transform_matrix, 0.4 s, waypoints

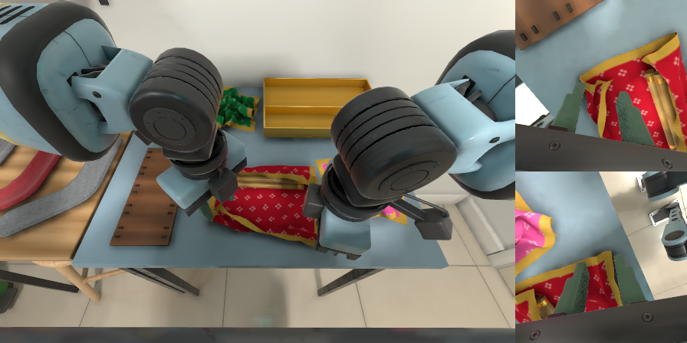R 361 -105 33, -1 0 -100, -97 24 1, 31. L 412 69 41, 1 -1 -100, 76 -66 1, 38. Base. Head 0 54. Camera 241 0 375, 58 0 -81, 0 -100 0
right matrix: -0.240 -0.971 -0.012 0.361 -0.971 0.240 0.001 -0.105 0.002 0.012 -1.000 0.033; gripper: 0.031
left matrix: 0.655 0.755 0.007 0.412 0.755 -0.655 -0.010 0.069 -0.002 0.012 -1.000 0.041; gripper: 0.038
base: 0.000 0.000 0.000
head: 0.002 0.950

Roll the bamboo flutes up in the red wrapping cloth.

right matrix: -0.248 -0.969 -0.003 0.361 -0.969 0.248 0.010 -0.104 -0.009 0.005 -1.000 0.021
left matrix: 0.691 0.723 0.006 0.412 0.723 -0.691 -0.010 0.070 -0.003 0.012 -1.000 0.026; gripper: 0.034
